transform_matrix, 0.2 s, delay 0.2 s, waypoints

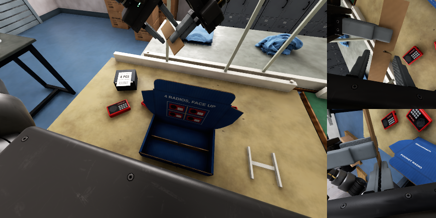R 468 90 378, -36 61 -71, 36 -61 -71, 2. L 501 123 381, 35 -61 -71, -36 61 -71, 46. Base. Head 17 56. Camera 118 21 547, 54 16 -83, 29 -96 0
right matrix: 0.863 0.355 -0.359 0.468 0.505 -0.611 0.610 0.090 -0.002 -0.707 -0.707 0.378; gripper: 0.002
left matrix: -0.863 -0.360 0.354 0.501 -0.505 0.611 -0.610 0.123 0.004 -0.705 -0.709 0.381; gripper: 0.046
base: 0.000 0.000 0.000
head: 0.291 0.978

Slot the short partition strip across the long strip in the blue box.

right matrix: 0.867 0.352 -0.354 0.468 0.499 -0.617 0.608 0.090 -0.005 -0.704 -0.711 0.378; gripper: 0.000
left matrix: -0.864 -0.355 0.357 0.500 -0.504 0.613 -0.608 0.127 -0.003 -0.705 -0.709 0.391; gripper: 0.054
